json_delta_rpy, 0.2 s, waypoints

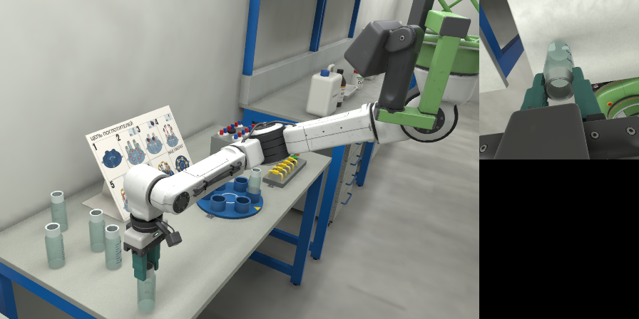R 884 241 930, 0 0 -100, -26 -97 0, 34. Base. Camera 562 937 1583, 17 -89 -42, -97 -23 10

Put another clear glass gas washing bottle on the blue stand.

{"arm": {"position": {"x": -12.6, "y": -33.8, "z": 30.0}, "rotation": {"roll": 0.2, "pitch": -0.2, "yaw": 0.3}, "grip": 0.29}, "base": {"forward": 0.3, "left": -0.2, "turn_left": 0.0}}
